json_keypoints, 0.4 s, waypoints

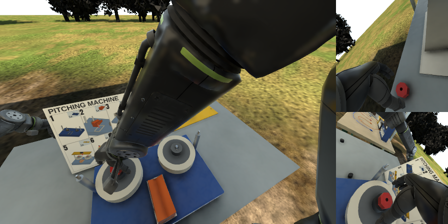R 307 136 187, 0 0 -100, 43 90 0, 81, tips 13 -11 103, 18 89 104, 4 89 106, -10 90 102, -24 87 86. L 591 498 56, 0 0 -100, -89 46 0, 61, tips 12 -3 105, 20 -76 105, 5 -76 105, -8 -34 56, -18 -33 50. Base. Camera 137 -8 541, 74 -10 -66, -13 -99 0
{"right": {"points": [307.4, 135.3, 306.9, 285.4, 90.4, 186.7, 329.1, 181.0, 187.1], "thumb": [13.2, -10.6, 103.2], "index": [17.9, 88.8, 104.4], "middle": [3.5, 89.1, 105.6], "ring": [-10.1, 90.2, 102.4], "little": [-23.6, 87.4, 86.0]}, "left": {"points": [591.5, 498.5, 175.8, 555.2, 516.6, 55.8, 627.2, 479.7, 55.7], "thumb": [12.4, -2.5, 104.5], "index": [19.7, -75.9, 105.4], "middle": [5.1, -76.1, 105.5], "ring": [-8.5, -33.6, 55.9], "little": [-18.0, -32.9, 49.9]}, "base": [0.0, 0.0, 0.000]}

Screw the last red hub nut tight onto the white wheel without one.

{"right": {"points": [310.7, 131.6, 406.2, 289.4, 86.5, 286.1, 332.7, 177.3, 286.4], "thumb": [13.1, -9.9, 103.5], "index": [17.8, 89.5, 103.7], "middle": [3.6, 89.0, 105.4], "ring": [-10.1, 90.3, 102.3], "little": [-24.0, 88.1, 86.3]}, "left": {"points": [591.4, 498.1, 176.0, 555.2, 516.2, 56.0, 627.2, 479.4, 55.9], "thumb": [12.6, -2.4, 104.5], "index": [19.6, -75.4, 105.3], "middle": [5.2, -76.3, 105.5], "little": [-17.8, -32.9, 50.0]}, "base": [-0.1, 0.0, 0.000]}
